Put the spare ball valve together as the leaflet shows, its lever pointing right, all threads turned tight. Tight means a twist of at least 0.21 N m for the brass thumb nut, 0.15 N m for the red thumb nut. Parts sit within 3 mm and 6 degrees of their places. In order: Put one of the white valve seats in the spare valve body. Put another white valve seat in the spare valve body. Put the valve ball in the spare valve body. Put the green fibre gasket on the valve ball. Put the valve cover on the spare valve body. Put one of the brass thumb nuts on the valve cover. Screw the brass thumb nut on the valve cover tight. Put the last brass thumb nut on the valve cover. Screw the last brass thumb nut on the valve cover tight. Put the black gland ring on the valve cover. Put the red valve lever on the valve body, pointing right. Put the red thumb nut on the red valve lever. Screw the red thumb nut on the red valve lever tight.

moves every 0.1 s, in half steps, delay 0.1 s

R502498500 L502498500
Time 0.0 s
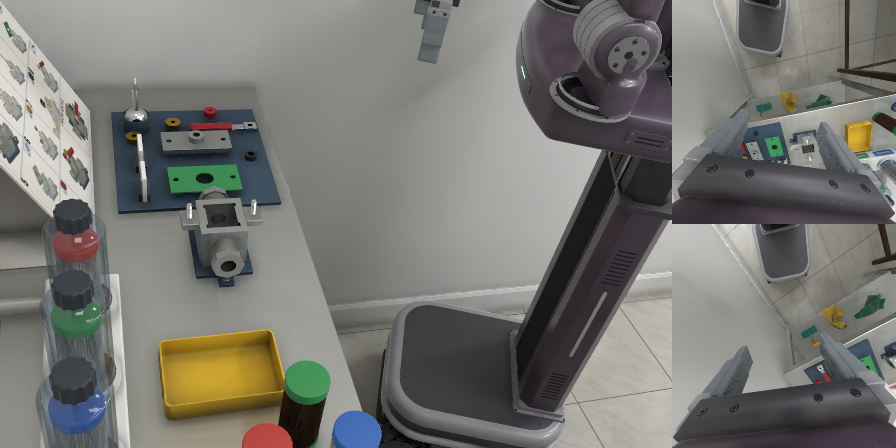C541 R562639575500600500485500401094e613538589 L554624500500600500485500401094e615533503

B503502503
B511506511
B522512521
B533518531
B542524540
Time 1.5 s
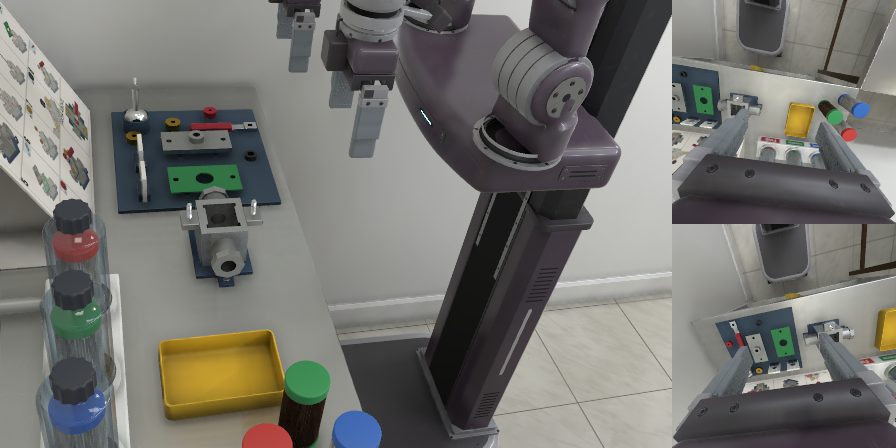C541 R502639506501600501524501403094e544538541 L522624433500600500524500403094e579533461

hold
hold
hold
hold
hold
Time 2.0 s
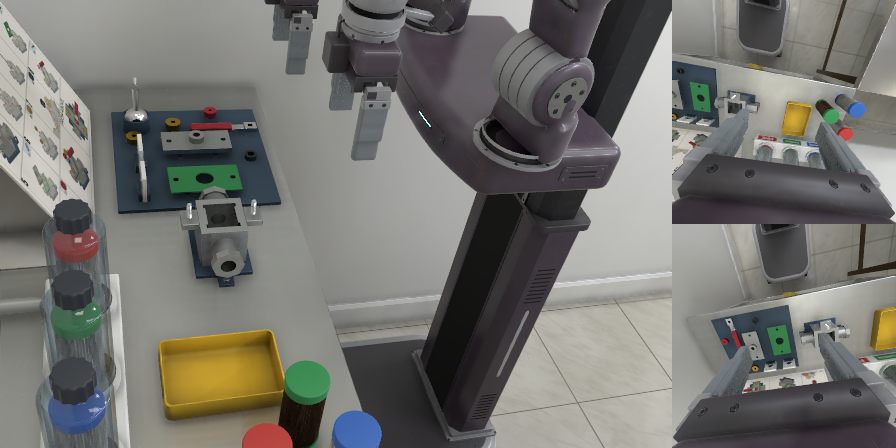C541 R502639506500600500524500403094e543538539 L523624434500600500524500403094e578533460

hold
hold
hold
R502500502500498500497 L504498502500500500495
R492506500500492500500 L504506490
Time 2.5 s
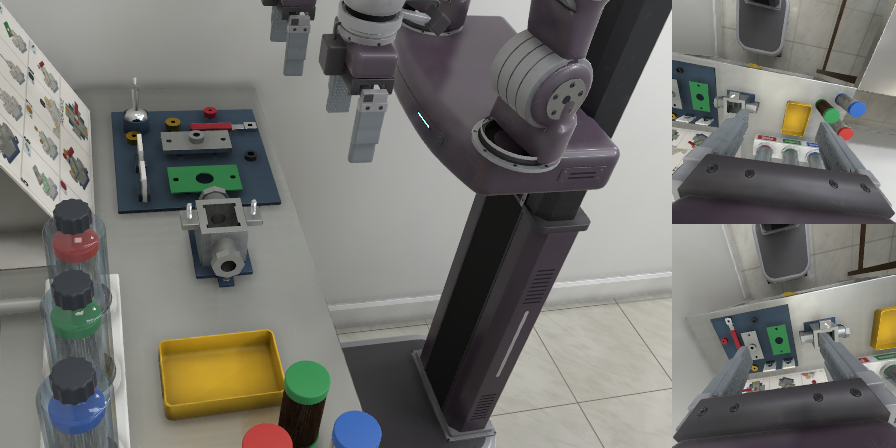C541 R502639506500600501525500403091e543538539 L522624434500600500524500403093e577533460

R480516498500484500492 L502514476500500500481
R462532494500468500500 L504528450
R444550492500452500489 L506542428500500500480
R426564490500438502500 L508554410
R414574488498428502489 L510560402498500500489
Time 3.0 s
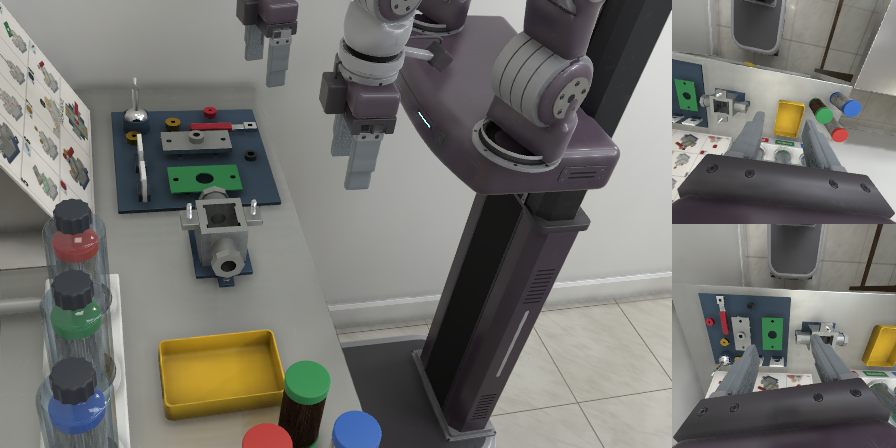C541 R490650504501600501557500418072e530545532 L524633418500600501524501403054e569535451

R410578488498424502500 L510562414
R410578490500422502488 L508562434
R410576490500422504500 L506550464
R410576490498422504489 L504534488
R410576490498422504500 L502516500
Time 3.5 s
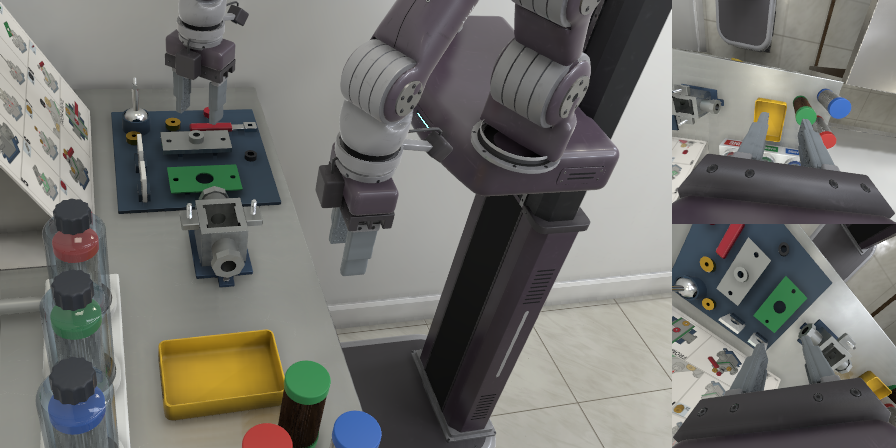C541 R465671500501600501597499475038e508565524 L525648403500600500524500403042e561541439

R414576492498426502494
R430576492498440502500 L502498502
R448570494498456504500
R472552498500474504500
R490534500500490504500
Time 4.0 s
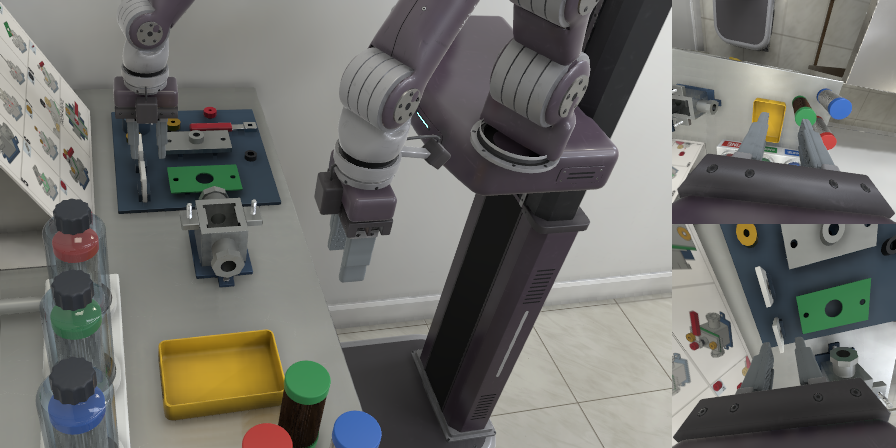C541 R448691498501600500597499524032e496588521 L525649403500600500524500403042e561542438

R500516500
hold
R500498502
hold
hold
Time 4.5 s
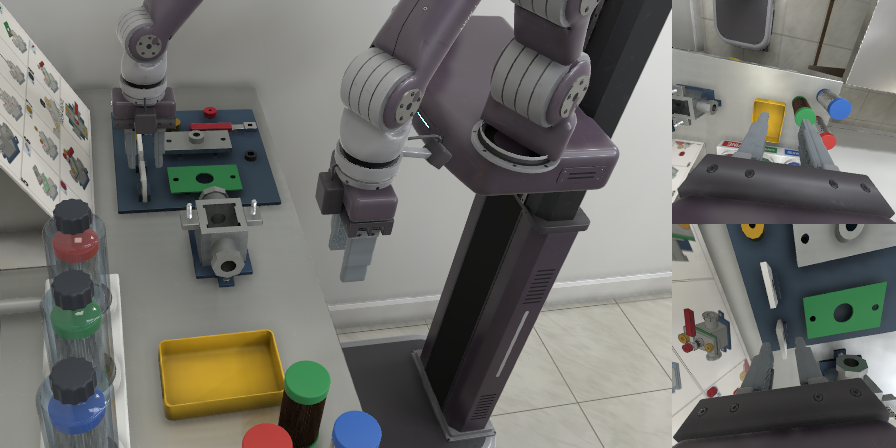C541 R448692498500600500597500524032e495589521 L525649403500600500524500403042e561542438

hold
L504496504
R504496504
hold
hold
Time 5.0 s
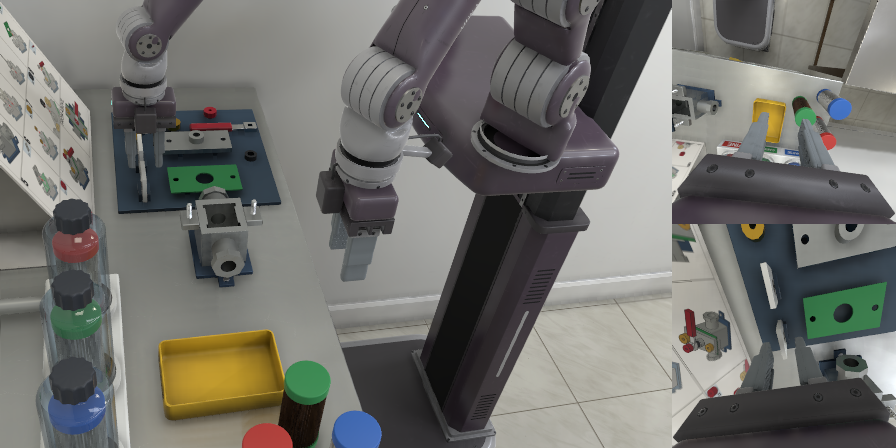C541 R448692499500600500597500524032e496589521 L525648403500600500524500403042e561541439

R500498502500498500500
hold
R502500500
R500504500
R498510500
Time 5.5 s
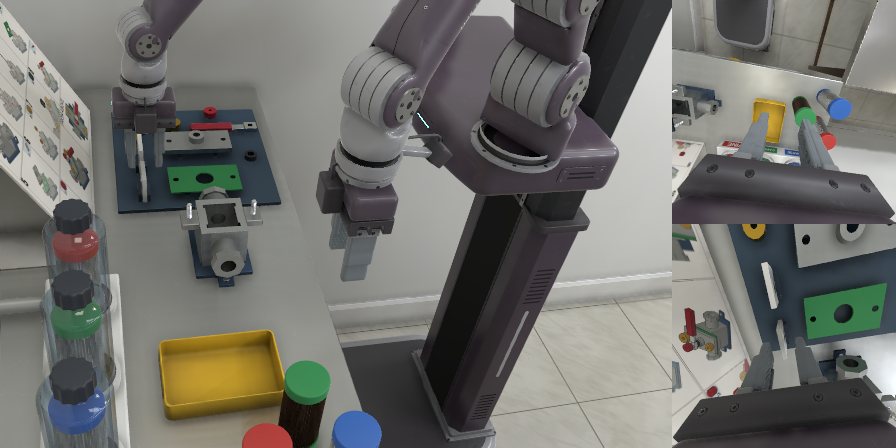C541 R448692498500600500597500525032e495589521 L525648403500600500524500403042e561541439

R498516500
R500518498
R500514500
R500508502
hold
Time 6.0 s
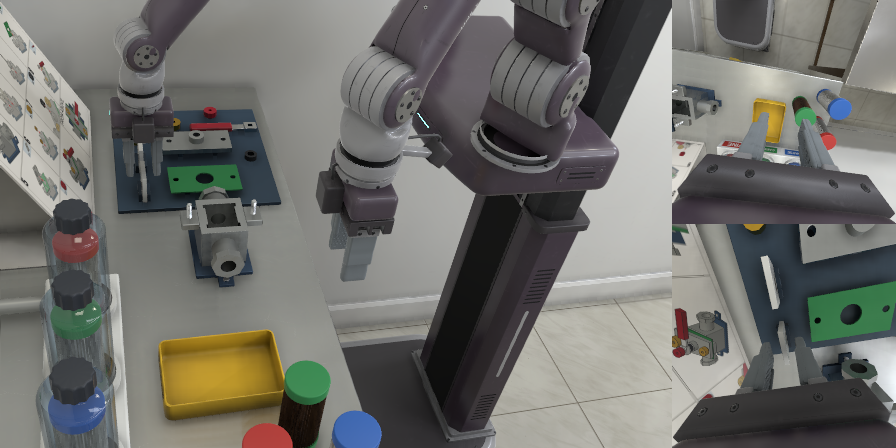C541 R447696498500600500597500525032e494593521 L525648403500600500524500403042e561541439

R502498502
R502498502498500500468
hold
R502498502
hold
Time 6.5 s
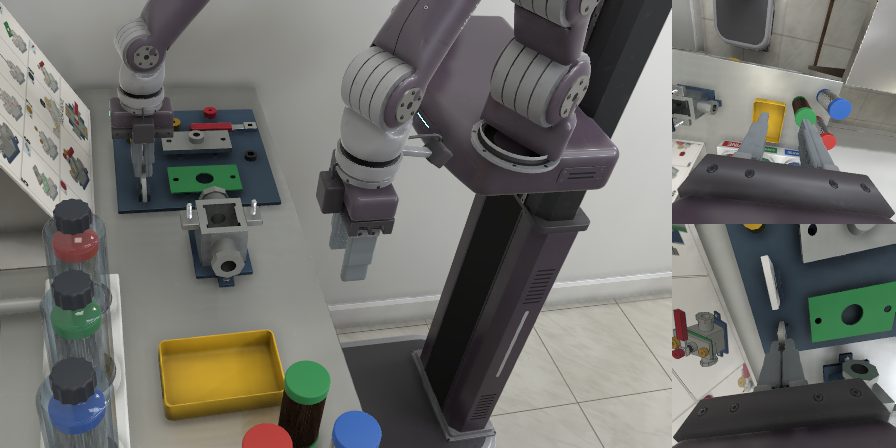C541 R447696498500600499597500525006e494593521 L525648403500600500524500403042e561541439

hold
hold
R502486502
R502472502
R506448498500504500500
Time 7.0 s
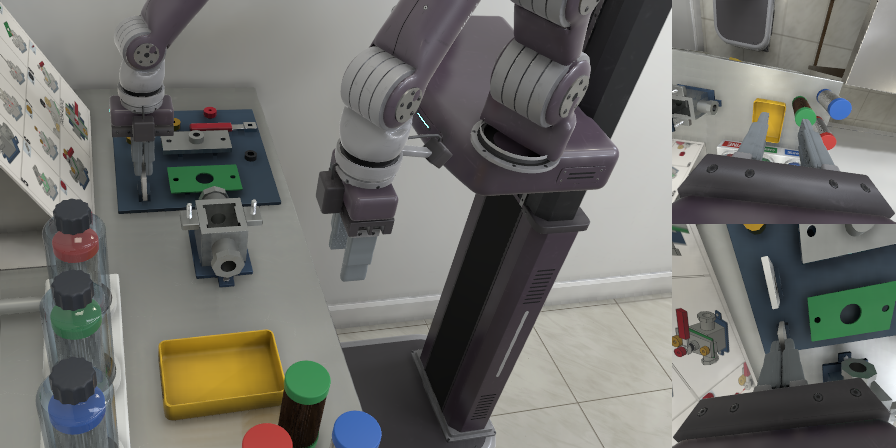C541 R447694498500600499597501525006e495591521 L525648403500600500524500403042e561541439

R512432492500512498500
R528432478500532498500
R546442462500554498500
R564454446502574498500
R578460434500590498500 L502498502
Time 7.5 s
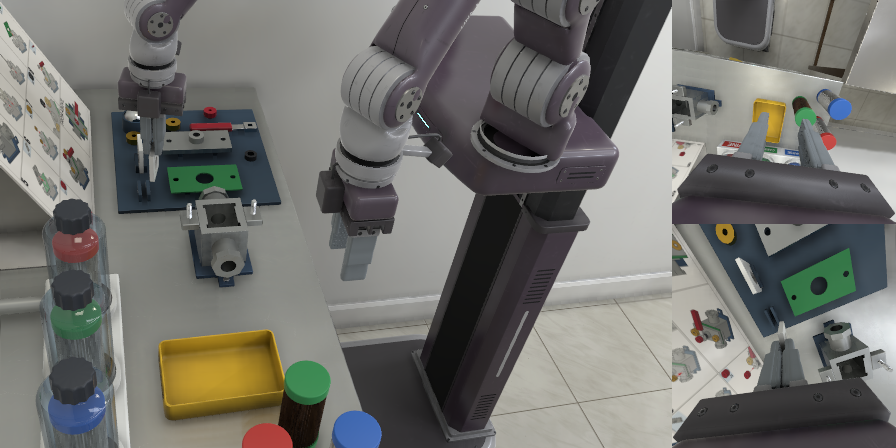C541 R457678489500600500599500487006e503578518 L525648403500600500524500403042e561541439

R584462428500598498500
R584462428500600498500
R582464432500596498500
R576468436498588498500
R564480448498574498500
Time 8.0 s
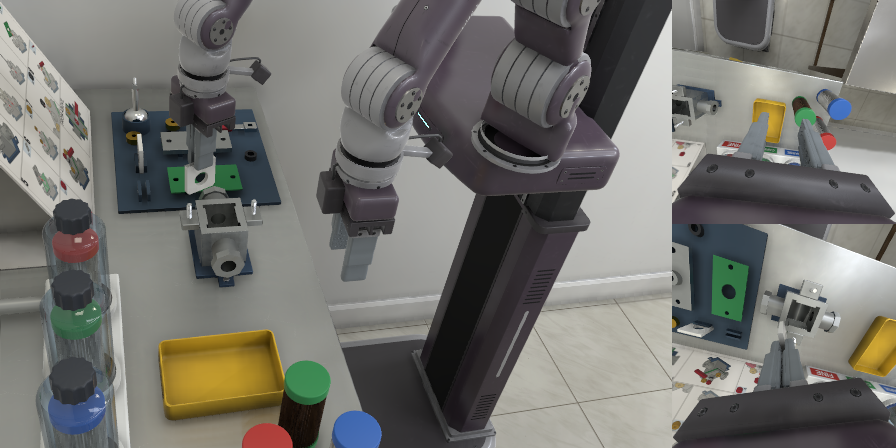C541 R478669470500600501553501415006e517569509 L525648403500600500524500403042e561541439

R548496460498556498500
R530522476500536500500
R516544488500518500500
R508542498498508500500
R504530502
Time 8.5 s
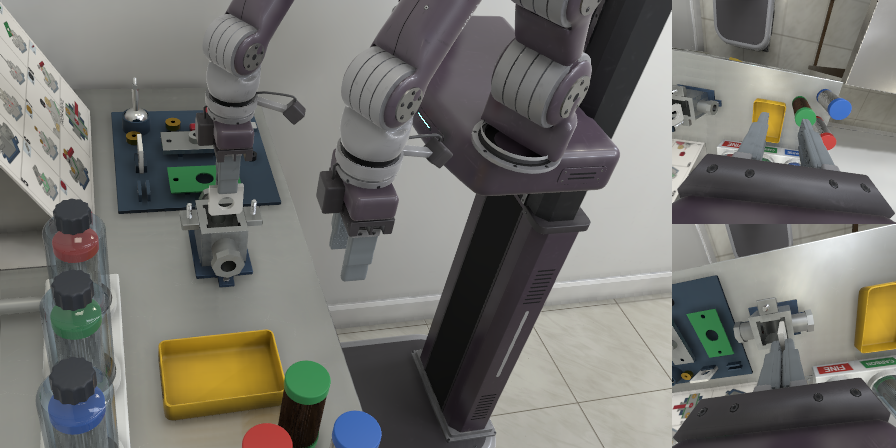C541 R485676464500600500525500403006e519573503 L525648403500600500524500403042e561541439

R502514504
hold
hold
R502498502
hold
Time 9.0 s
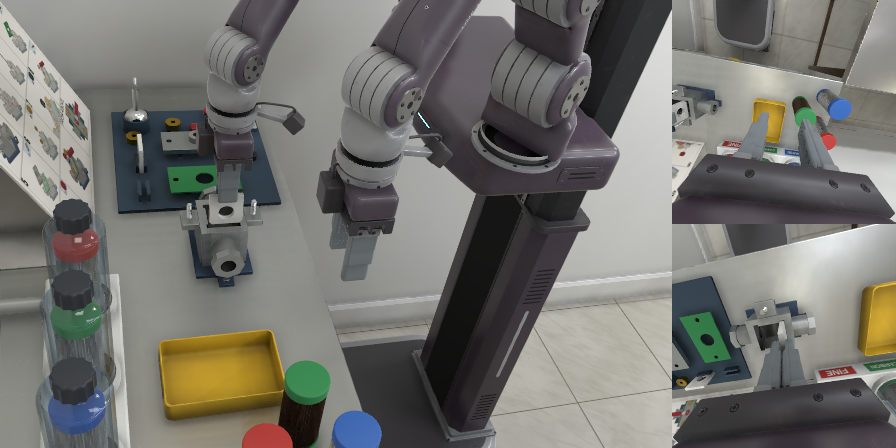C541 R485677464500600500525500403006e519574503 L525648403500600500524500403042e561541439

R500502500500498500500
R500506500500496500500
R500506500
R500504502
R500504502
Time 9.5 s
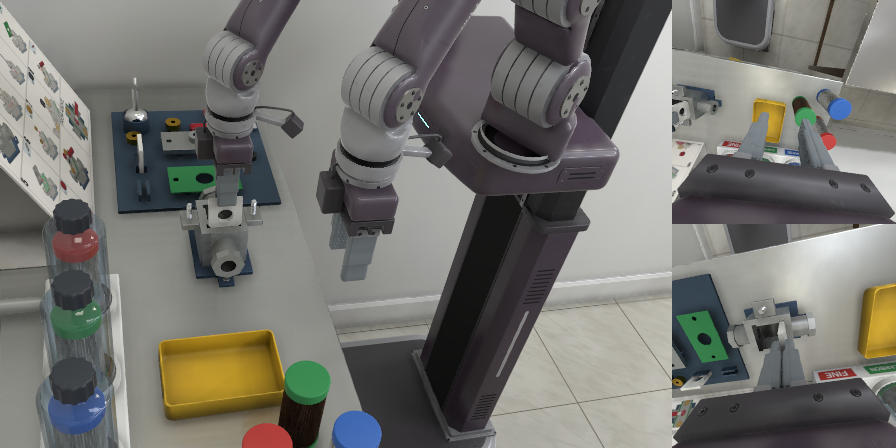C541 R485679463500600500527500404006e518575502 L525648403500600500524500403042e561541439

R502506504
R500498502
hold
R500498502
hold
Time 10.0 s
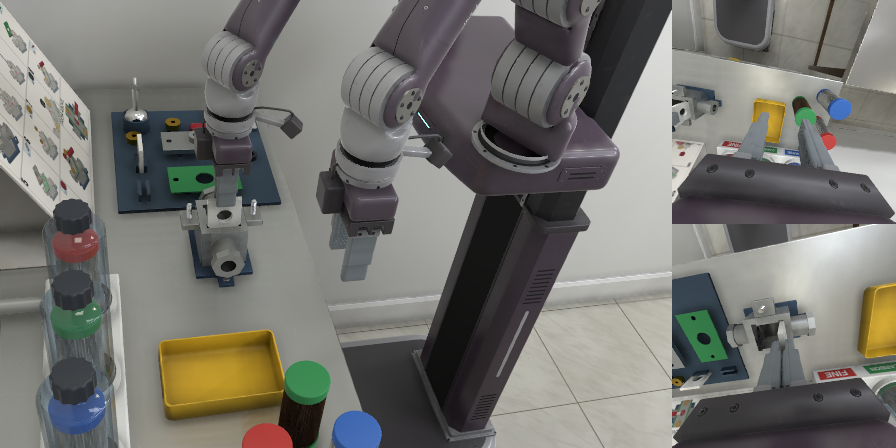C541 R484679463500600500527500404006e518575502 L525648403500600500524500403042e561542439

hold
hold
hold
R502500502
hold
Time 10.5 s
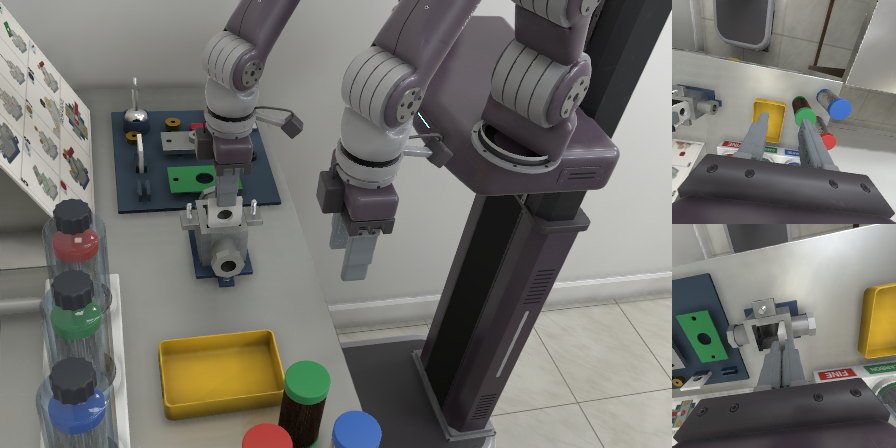C541 R485679464500600500526500404006e518575502 L525648403500600500524500403042e561541439

R504500504
hold
R504502504
hold
R502500502
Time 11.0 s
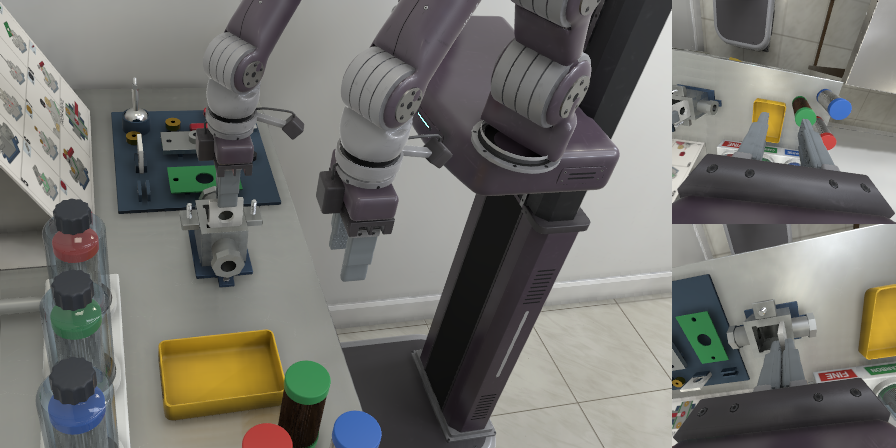C541 R485680464500600500527500404006e518575502 L525648403500600500524500403042e561541439

R500502502
R500506502
R502508502
R504512504
R504512504
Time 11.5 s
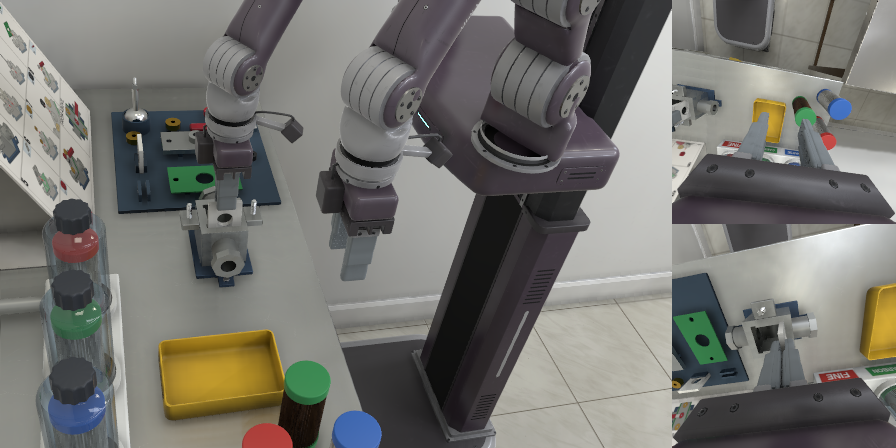C541 R485682464500600500526500404006e518577502 L525648403500600500524500403042e561541439

R504510504
R504510504
R504510504
R504510504
R504510502
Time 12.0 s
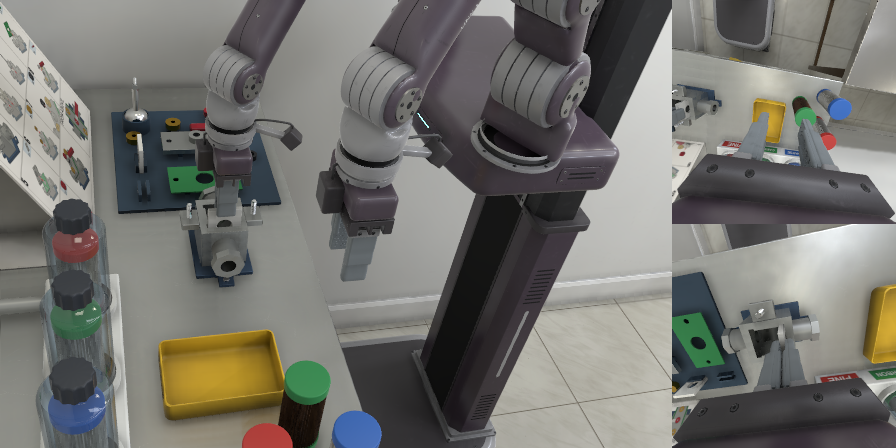C541 R485685464500600500527500404006e517579501 L525648403500600500524500403042e561541439

R504510502
R504510504
R504510504
R504510504
R504510504
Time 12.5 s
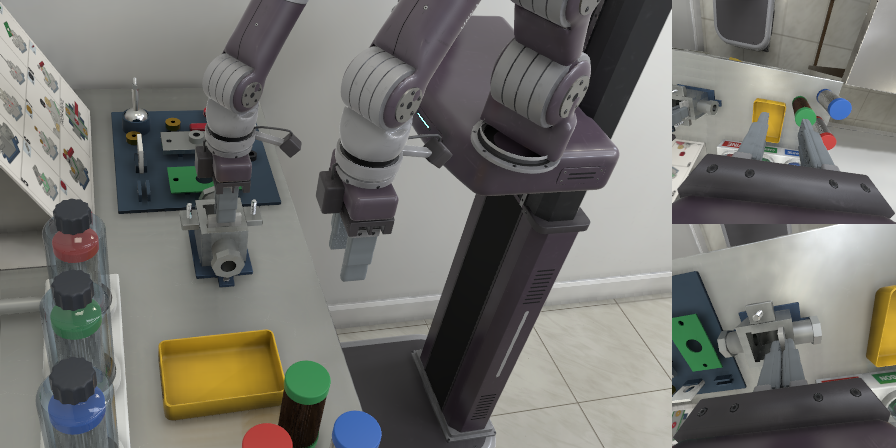C541 R485688464500600500527500404006e517581501 L525648403500600500524500403042e561541439

R504512504
R504510504
R504510504
hold
hold
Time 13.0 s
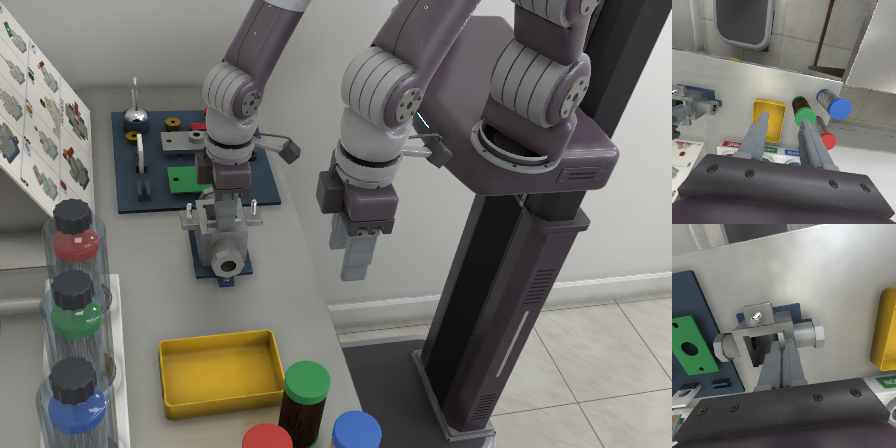C541 R485690464500600500527500404006e516583500 L525648403500600500524500403042e561541439

hold
R504500504500500500512
hold
hold
hold
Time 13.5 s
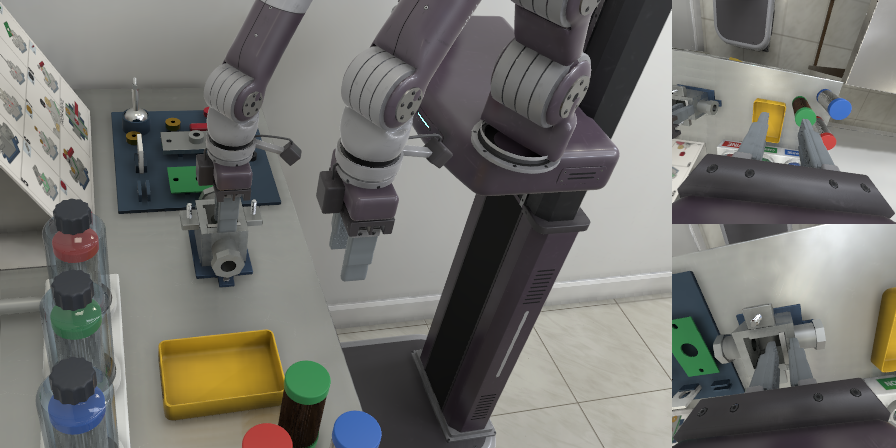C541 R485691464499600500527500404018e516583500 L525648403500600500524500403042e561541439

R500494502
R500484502
R498470506500496500500
R492458516500488500500
R480456530500476500503
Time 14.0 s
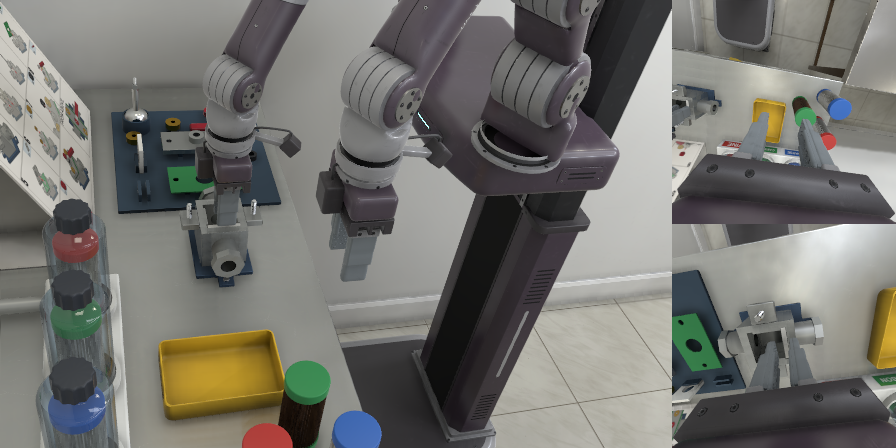C541 R483684466500600500533500406019e517579502 L525648403500600500524500403042e561541439

R462474552500460500500
R446490570500446500500
R436502582500434500500
R432506590502426500505
R430506594502424502500
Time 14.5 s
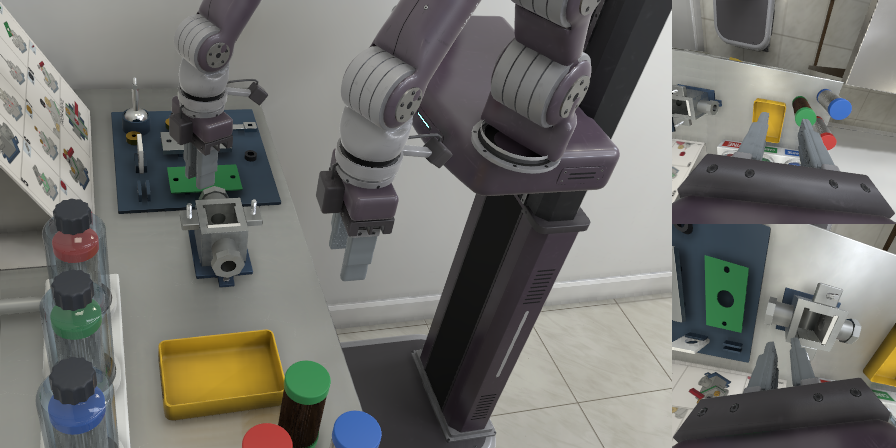C541 R468683486501600499579499438026e508576513 L525648403500600500524500403042e561541439

R430506592502424502500
R430508592502422502500
R430508592500424502505
R432506590500428502500
R438510582502434502500
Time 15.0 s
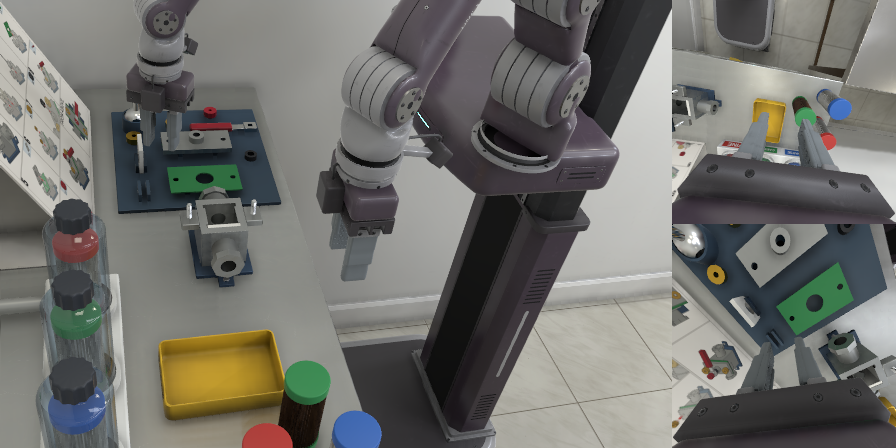C541 R451685507501600499600499496031e497580527 L525648403500600500524500403042e561541439

R452522564502448502500
R468530542502464502500
R484530522500482502500
R496524508500494502500
R500512502
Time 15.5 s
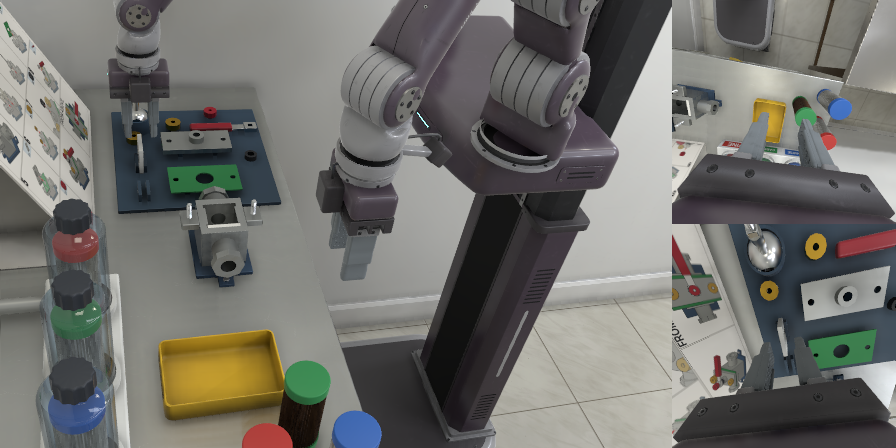C541 R443692517500600499597500525031e492588533 L525648404500600500524500403042e561541439

hold
hold
R502502500
R502506500
R502512500
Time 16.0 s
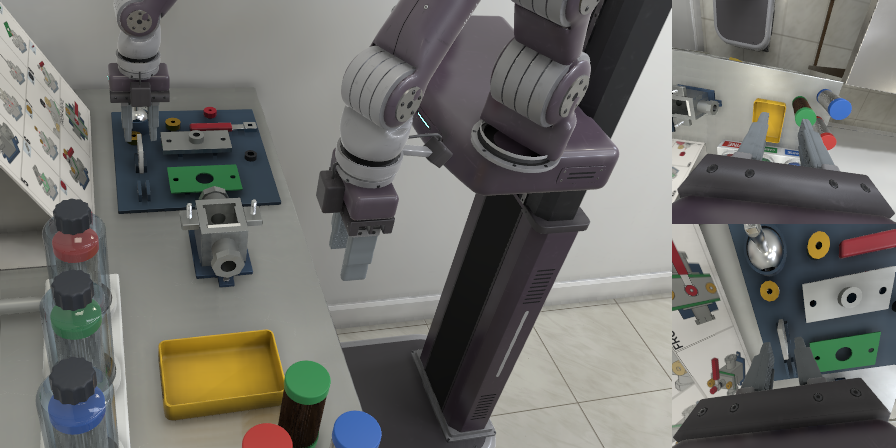C541 R443693517500600500597500525031e492589532 L525648404500600500524500403042e561541439

R500514500
R500514502
R502508502
R502502502
hold
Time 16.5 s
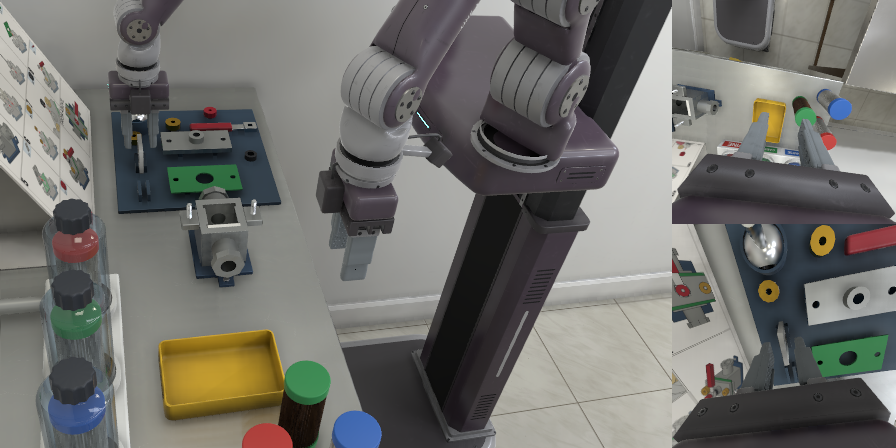C541 R443696517500600500597500525031e491591532 L525648404500600500524500403042e561541439

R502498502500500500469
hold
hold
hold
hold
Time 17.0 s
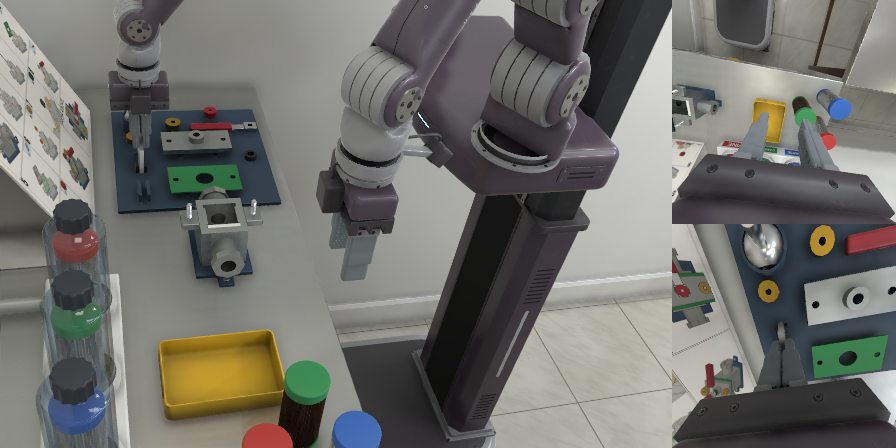C541 R443696517500600500597500525006e491591532 L525648404500600500524500403042e561541439

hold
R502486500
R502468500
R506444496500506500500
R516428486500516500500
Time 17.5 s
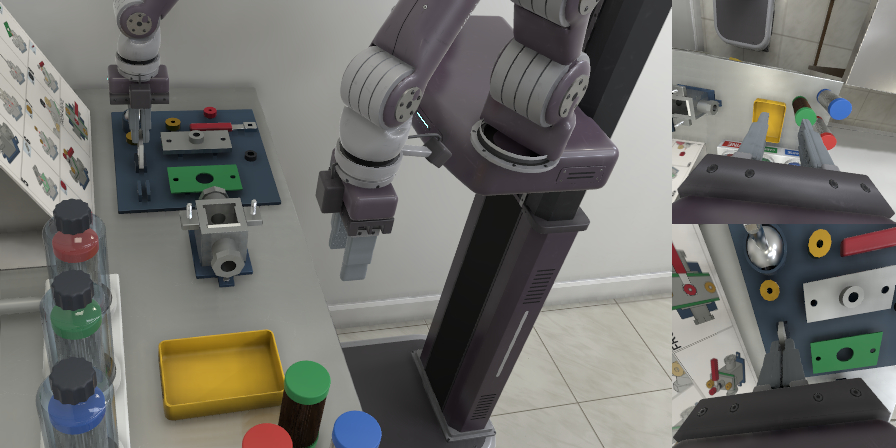C541 R443690517500600500597500523007e493586532 L525648404500600500524500403042e561541439

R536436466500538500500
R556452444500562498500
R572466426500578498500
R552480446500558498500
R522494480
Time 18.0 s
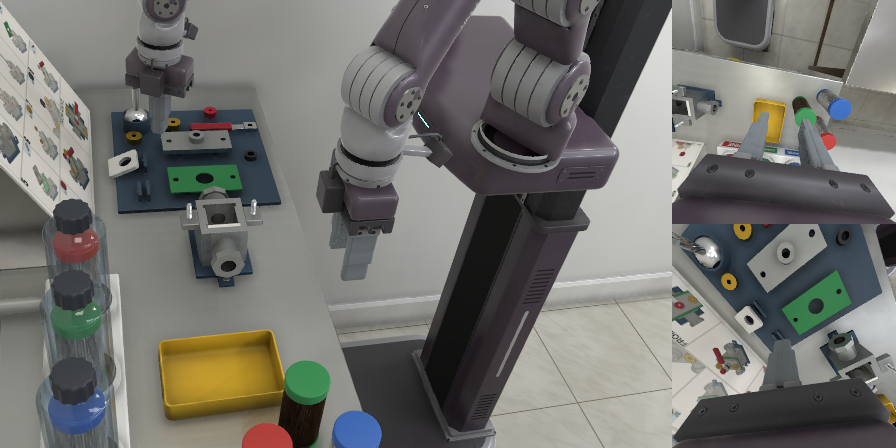C541 R456678503499600501596501473000e502574525 L525648403500600500524500403042e561541439

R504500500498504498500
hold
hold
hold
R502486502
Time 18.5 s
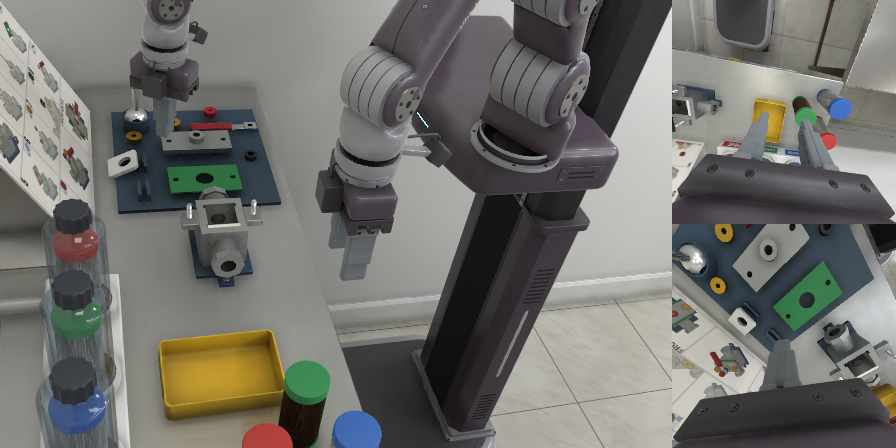C541 R456678503500600500596500472000e502574525 L525648404500600500524500403042e561541439

R498478504500504500512
R488480510500522500500
R474488518500540500523
R458494526498560500500
R448498532498576498520
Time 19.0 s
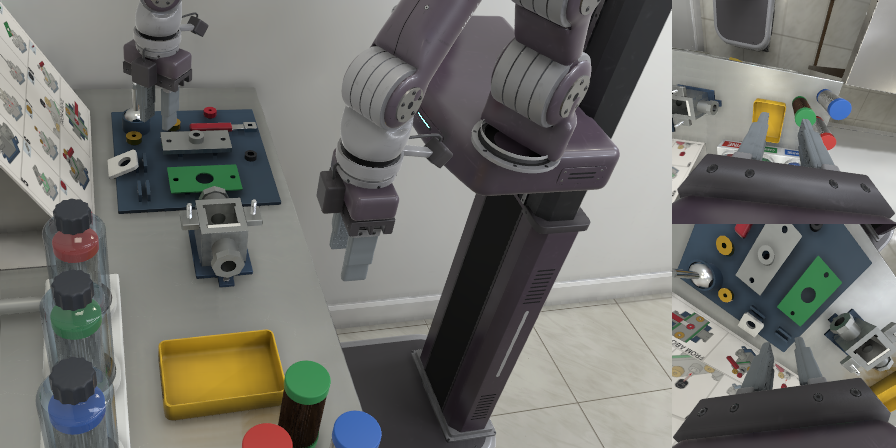C541 R450675506500600500585500447031e500574527 L525648403500600500524500403042e561541439

R444498534498582498500
R446500532500580500513
R452512528500572500500
R460528524500560500500
R476556516500536500500
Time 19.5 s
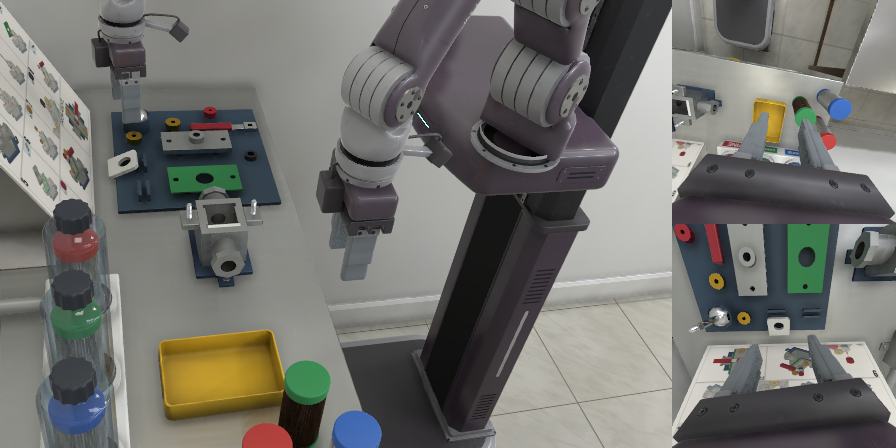C541 R437678513501600499531498405065e492585532 L525648404500600500524500403042e561541439

R490580508500514502500
R500590502
R504586500500500502500
R504564500
R504538500
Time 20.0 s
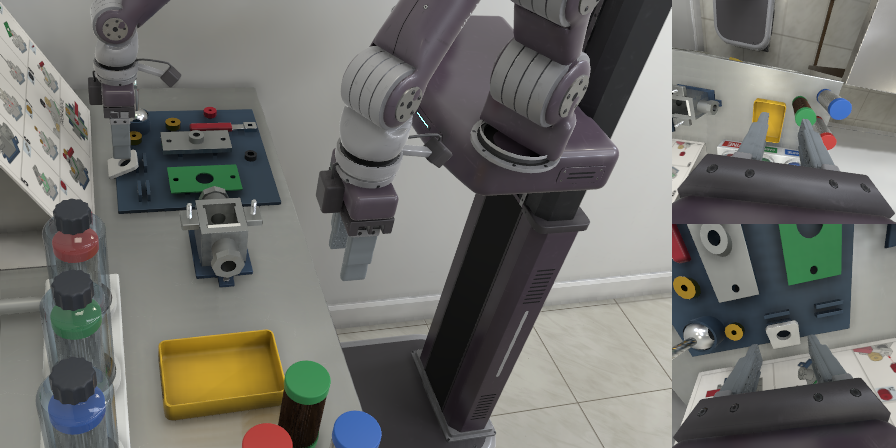C541 R435699514501600499524499403065e488601531 L525648404500600500524500403042e561541439

R502516500
hold
R502498502
hold
hold
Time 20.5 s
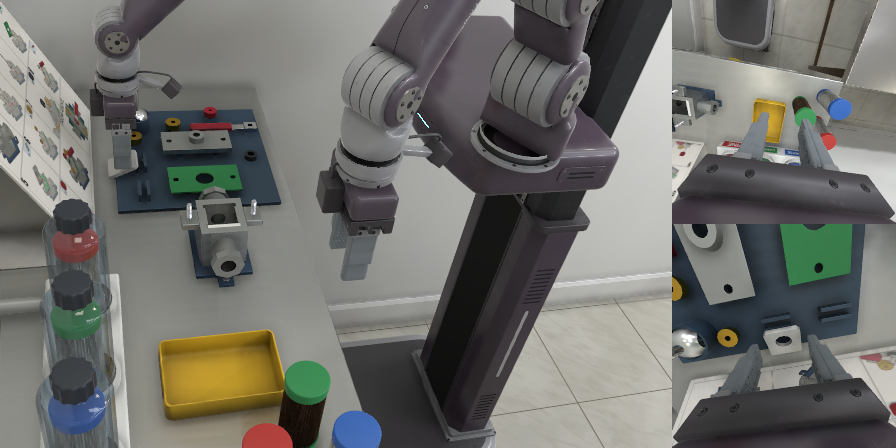C541 R435701514501600499525499403065e488603531 L525648404500600500524500403042e561541439

R502502500500498498500
R500508500
R500510500500498498500
R500510502
R500508502500500498500
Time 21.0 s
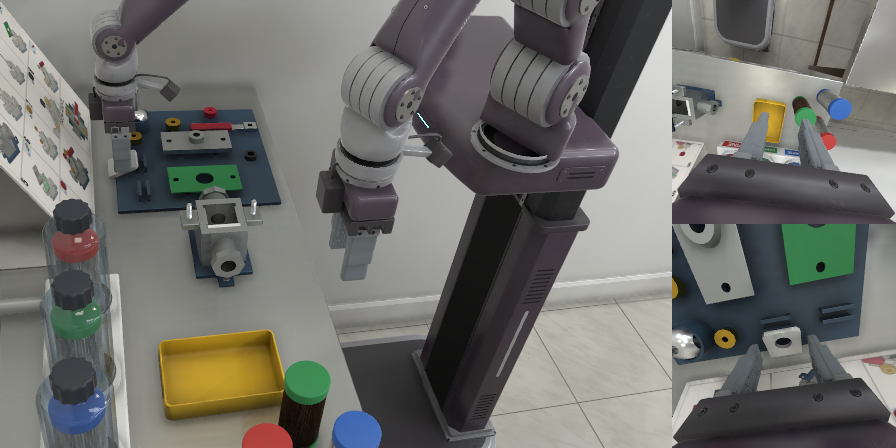C541 R435703514503600499526499403065e488606531 L525648404500600500524500403042e561541439

R502510502
R502508500
R504508500
R502508500
R502508502
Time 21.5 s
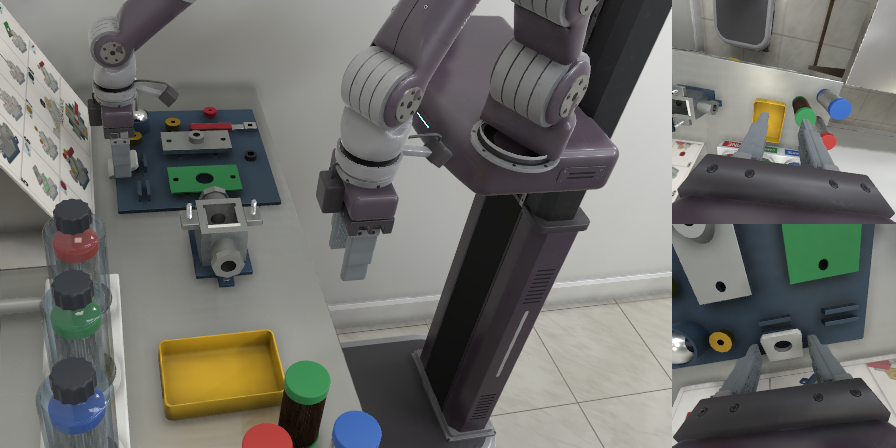C541 R435706514503600499526499403065e487609531 L525648404500600500524500403042e561541439

R502506502
hold
hold
hold
R502498502500500500472
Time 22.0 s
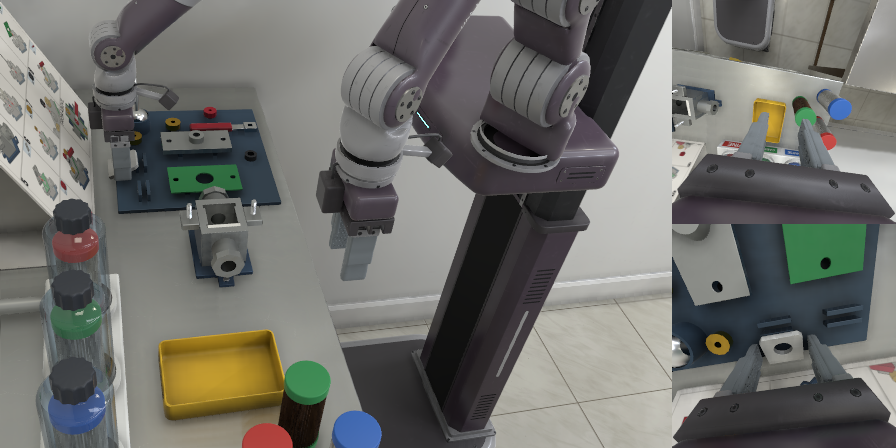C541 R435707514503600499526499403065e487610531 L525648404500600500524500403042e561541439

hold
hold
hold
hold
hold
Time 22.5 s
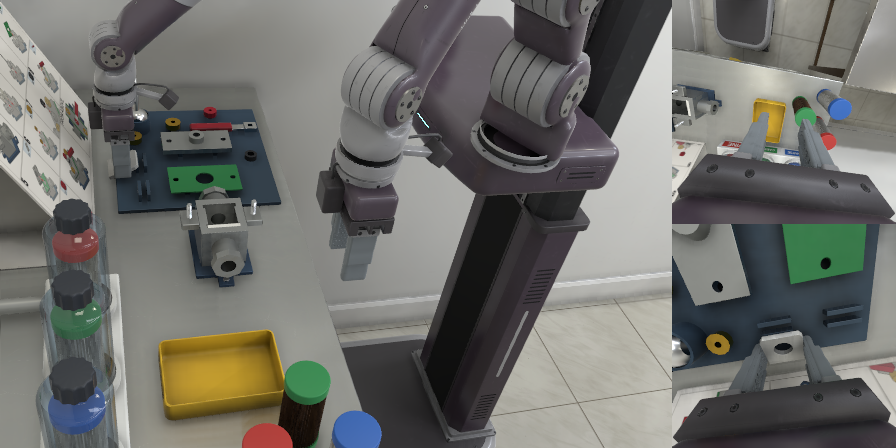C541 R435707514503600499526499403050e487610531 L525648404500600500524500403042e561541439

R502488502
R502474502
R506450500
R512430498500498504500
R520414492496496520500
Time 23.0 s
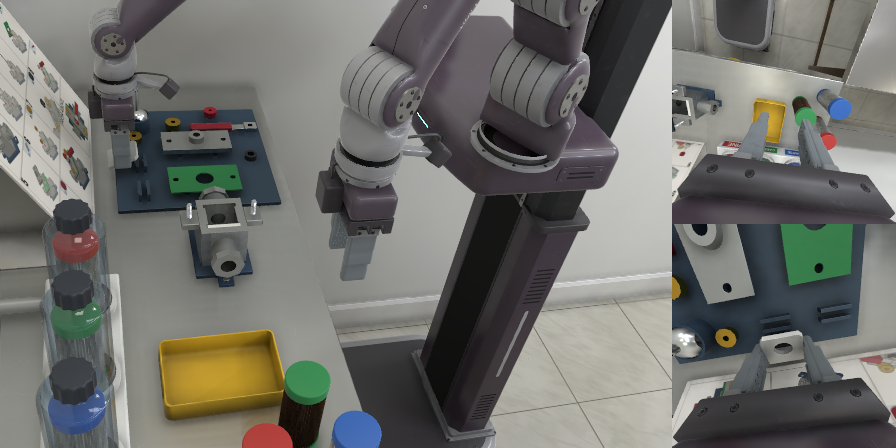C541 R436696513499600499527499404050e489600531 L525648404500600500524500403042e561541439

R526408488490492538500 L502498504
R530418488484490554500 L498498512502502502500
R532434486480488562500 L490498526506504502497
R530446482478488566500 L474496548510508502500
R530454480476490568500 L460496570516510504497
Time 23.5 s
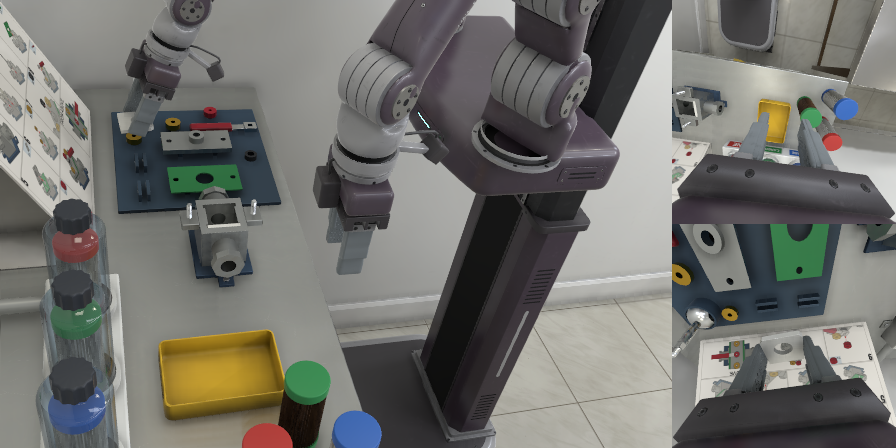C541 R444677509449584481536501407050e505570533 L521648411499600505520505402039e560541440

R534458478472490568500 L448496590520514508500
R538460476470486566500 L442496602524516510500
R540464474472474562500 L440494608526516510500
R544470472474462558500 L440494608526516512497
R548476468474450550500 L440494608526516512500
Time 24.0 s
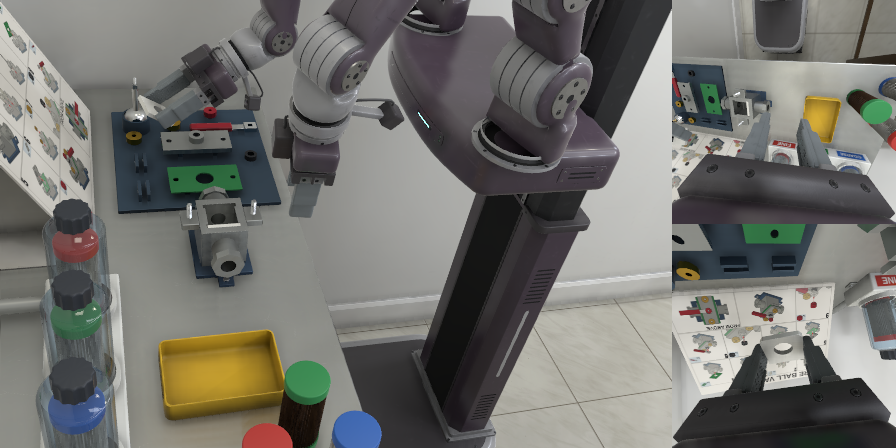C541 R455669502423538449556504417050e509577533 L506648438494596526505527404036e554542445

R550478468476440542500 L438494608526516512500
R554482468480434534500 L438492610526516514500
R558486466484432528500 L440494608526514516497
R564490464492428520500 L442500606524514516500
R566492464500428516500 L446508602522512514500
